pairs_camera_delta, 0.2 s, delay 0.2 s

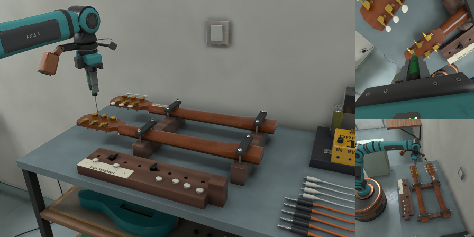R -286 -105 1107, 4 90 43, 58 33 -75, 20. Base. Camera 555, -4 -91 -42

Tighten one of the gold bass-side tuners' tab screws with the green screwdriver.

position x=+1 y=+3 z=+1 grip=-19 | base forward=+0 left=+0 turn_left=+0.0
